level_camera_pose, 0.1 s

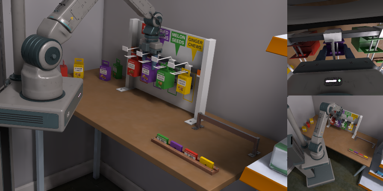R 68 516 1730, 0 100 0, 69 0 -72, 53. Base. Camera 707, 3 36 93, 100 -8 0
R517629682500600500569500428053 B500500500

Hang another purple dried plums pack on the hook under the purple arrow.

R517629682500600500569500428071
